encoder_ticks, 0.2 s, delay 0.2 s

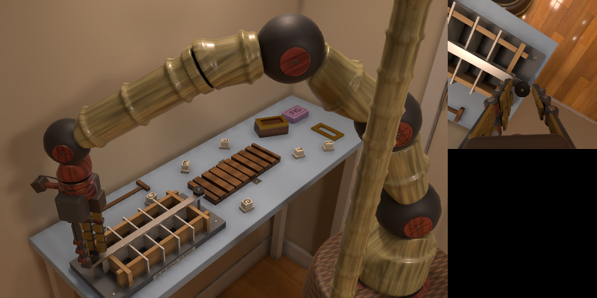R joints -66 22 22 76 0 60 -167, 293 600 103, 0 0 -100, -80 59 0, 37. Torso joints 138. Camera -440 662 834, 74 -37 -56, -44 -90 2
1293,2302,2300,2911,2046,2726,147,37,138

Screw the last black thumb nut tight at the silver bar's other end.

1293,2298,2302,2914,2049,2721,377,0,138
